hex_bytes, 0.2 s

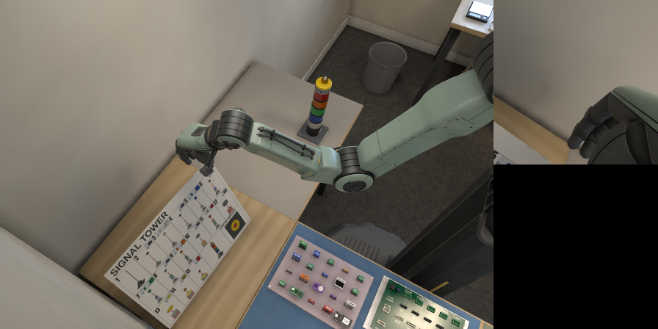R -147 870 541, 0 100 0, -82 0 58, 40, tips 19 27 149, 27 86 150, 5 86 150, -16 87 146. Base. Camera 1178, -1 85 52, 100 1 0

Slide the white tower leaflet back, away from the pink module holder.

8067FD826800800800A7E7FF8138018007E17F97FD7E57FF8007E7800800800800
